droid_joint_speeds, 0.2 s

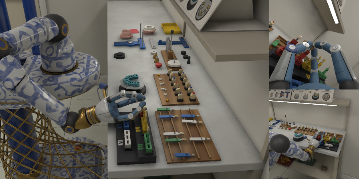R joints 116 79 40 116 85 73 -119, 369 -371 101, 91 -12 40, -27 -89 36, 9, tips 0 -13 147, 8 5 145, -12 8 147. Torso joints 455. Base. Camera 285 -1126 596, 8 85 -52, 100 -8 0

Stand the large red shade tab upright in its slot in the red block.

[0.00, 0.01, -0.01, -0.01, 0.00, 0.00, 0.00, 0.90, 0.000, -0.011, 0.001, 0.005, 0.003, 0.000, -0.008, 0.006, 0.001, 0.000, 0.000, 0.000, 0.00]
